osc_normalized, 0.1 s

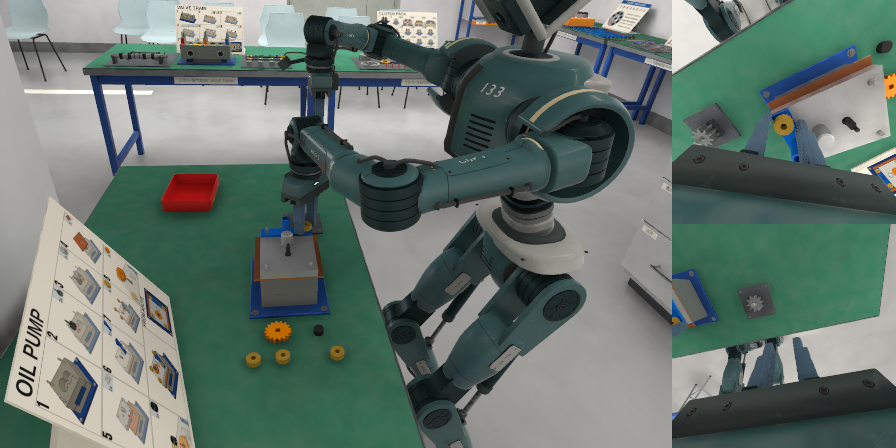R 392 -277 260, -1 0 -100, 0 -100 0, 26. L 447 -10 118, 0 0 -100, 63 77 0, 34. Base. Camera 526 830 638, -15 -84 -52, -99 14 4

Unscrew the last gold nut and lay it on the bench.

[0.000, 0.000, 0.000, 0.000, 0.000, 0.000, 0.54, 0.000, 0.000, 0.000, 0.000, 0.000, -0.005, 0.99, 0.000, 0.000, 0.000]
